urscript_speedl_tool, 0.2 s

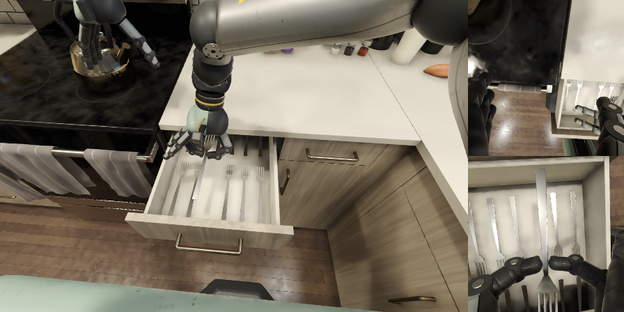R -74 427 324, -15 96 -22, -98 -13 11, 6, tips 0 -14 129, 23 91 139, 0 11 130, -23 95 135. L -266 258 489, 0 100 0, 100 0 -9, 126, tips 0 76 145, 23 -74 147, 0 -74 147, -23 -74 147. Camera 572, 0 79 61, 100 0 0

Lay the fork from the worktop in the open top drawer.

speedl(in_tool([-0.053, -0.028, 0.219, 0.00, 0.01, 0.00]), a=5) # right
rq_move(250) # right
set_thumb([0.000, 0.000, 0.000]) # right
set_index([0.000, 0.000, 0.000]) # right
set_middle([0.000, 0.000, 0.000]) # right
set_ring([0.000, 0.000, 0.000]) # right
speedl(in_tool([0.000, 0.000, 0.000, 0.00, 0.00, 0.00]), a=5) # left
rq_move(0) # left
set_thumb([0.000, 0.000, 0.000]) # left
set_index([0.000, 0.000, 0.000]) # left
set_middle([0.000, 0.000, 0.000]) # left
set_ring([0.000, 0.000, 0.000]) # left
